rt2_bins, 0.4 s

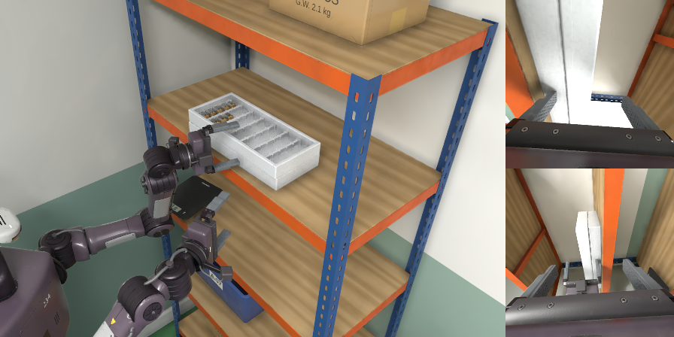R 605 134 1414, 31 95 0, 0 0 -100, 110. L 586 373 1454, 85 53 0, 0 0 100, 110. Camera 781 -662 2170, -11 79 -60, 99 15 1

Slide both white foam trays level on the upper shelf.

0 128 128 128 128 128 128 0 124 119 129 128 128 124 0
